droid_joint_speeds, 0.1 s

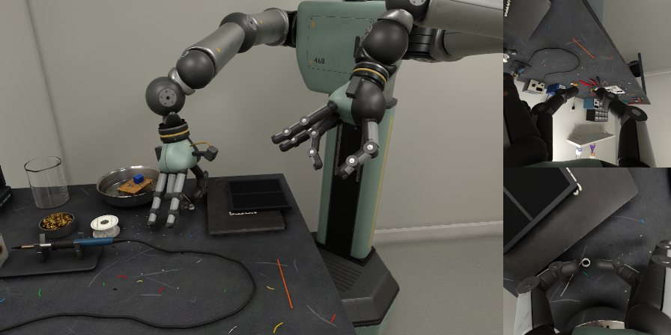R joints 98 -11 -144 25 -51 60 136, 728 -23 12, -1 21 -98, 98 20 4, 22, tips 0 -20 129, 23 101 131, 0 19 131, -23 101 131. L joints 106 52 -93 105 -70 -22 52, 686 270 177, 68 0 -73, -4 100 -4, 26, tips 0 23 145, 23 -103 129, 0 -21 147, -23 -99 133. Torso joints 654. Camera 1200 501 433, -72 -55 -43, -61 79 0

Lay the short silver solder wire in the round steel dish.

[-0.05, 0.00, -0.01, -0.01, 0.06, -0.03, 0.04, 0.83, 0.000, 0.000, 0.000, 0.000, 0.000, 0.000, 0.000, 0.000, 0.000, 0.000, 0.000, 0.000, 0.00, 0.00, 0.00, 0.00, 0.00, 0.01, 0.00, 0.79, 0.000, 0.000, 0.000, 0.000, 0.000, 0.000, 0.000, 0.000, 0.000, 0.000, 0.000, 0.000, -0.003]
